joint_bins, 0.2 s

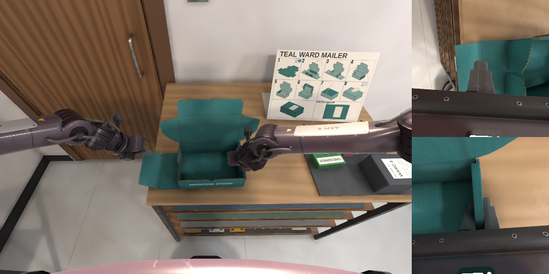R joints 81 35 -118 100 -41 -37 -37, 519 -130 29, 48 2 -88, 4 -100 0, 9. L joints 91 60 -122 101 -31 4 -53, 513 215 80, 28 -41 -87, -9 -91 41, 0. Torso joints 843. Base. Head 0 53. Camera 129 2 687, 60 0 -80, 0 -100 0

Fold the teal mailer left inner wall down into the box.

128 128 128 128 128 128 128 0 110 137 127 96 150 179 104 0 128 128 128 128 128 128
